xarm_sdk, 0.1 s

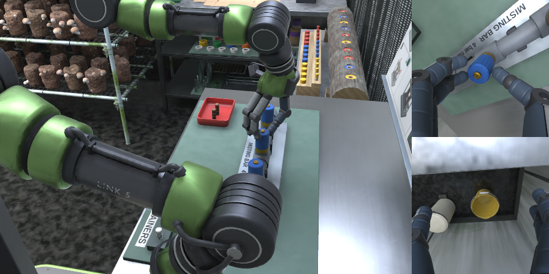R 624 -271 88, 0 0 -100, 100 0 0, 126, tips 0 -75 146, 12 74 147, -12 74 147. L 682 167 123, -21 -21 -95, 67 68 -30, 31, tips 0 24 144, 12 -25 147, -12 -23 146. Base. Camera 728 -550 617, -19 79 -58, 98 21 -4
right.set_servo_cartesian([624.5, -270.9, 87.8, -179.9, 0.0, 90.0])
right.set_gripper_position(850)
right.move_thumb(0.0, -74.9, 145.6)
right.move_index(11.5, 73.6, 146.7)
right.move_middle(-11.5, 73.6, 146.7)
left.set_servo_cartesian([682.2, 167.1, 123.3, -162.5, -0.1, 135.1])
left.set_gripper_position(208)
left.move_thumb(0.0, 24.1, 143.7)
left.move_index(11.5, -24.9, 146.7)
left.move_middle(-11.5, -22.9, 146.2)
base.move(0.0, 0.0, 0.0)

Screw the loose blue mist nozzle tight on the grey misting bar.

right.set_servo_cartesian([624.5, -270.7, 87.7, -179.9, 0.0, 90.0])
left.set_servo_cartesian([682.7, 164.2, 147.8, -162.0, 0.1, 135.1])
left.set_gripper_position(259)
left.move_thumb(0.0, 28.4, 145.2)
left.move_index(11.5, -27.0, 146.2)
left.move_middle(-11.5, -28.0, 146.1)
base.move(0.1, -0.1, 0.0)
